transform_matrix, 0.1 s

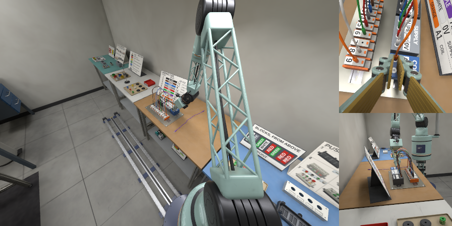R 846 -154 93, 55 19 -82, 36 -93 3, 8. Base. Head -20 44. Camera 56 182 861, 68 -25 -70, -34 -94 0
matrix: 0.755 0.363 0.546 0.846 0.314 -0.931 0.186 -0.154 0.576 0.031 -0.817 0.093; gripper: 0.008
base: 0.000 0.000 0.000
head: -0.351 0.769

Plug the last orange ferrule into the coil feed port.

matrix: 0.769 0.363 0.527 0.847 0.318 -0.931 0.178 -0.153 0.555 0.031 -0.831 0.090; gripper: 0.000
